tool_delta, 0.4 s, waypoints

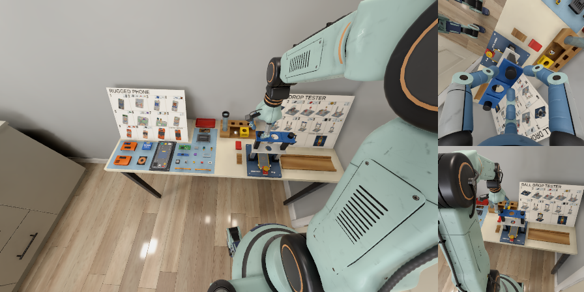R 179 475 391, 1 100 0, 3 0 100, 49, tips 0 -32 147, 28 16 147, -28 16 147. Base. Camera 744, 0 84 55, 100 0 0

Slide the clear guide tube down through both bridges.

R564583502500500448499i501500500m500500500 B500500500
